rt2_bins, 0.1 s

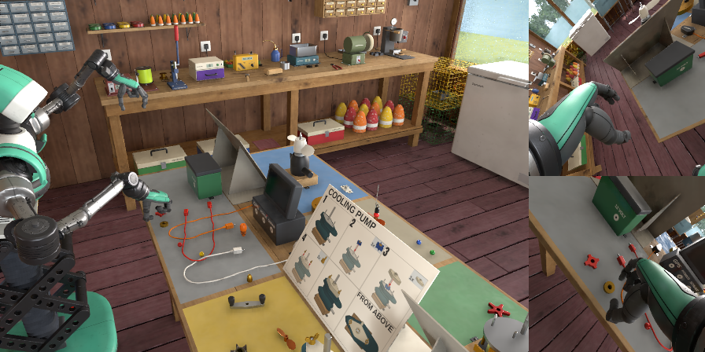R 466 -223 863, 0 0 -100, 92 38 0, 25, tips 16 19 106, 16 75 107, 6 44 74, -10 40 66, -22 39 59. L 491 208 1144, 0 0 -100, -100 1 0, 66, tips 15 -6 124, 23 -88 125, 6 -87 126, -10 -40 66, -22 -39 60. Base. Camera 304 -1489 1657, 37 81 -46, 91 -42 -1

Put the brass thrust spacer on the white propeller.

0 131 129 121 128 128 128 190 128 128 128 128 128 128 128 128 128 128 128 128 128 128 128 128 128 128 128 128 128 79 128 128 128 128 128 128 128 128 128 128 128 128 128 128 128 128 128 128
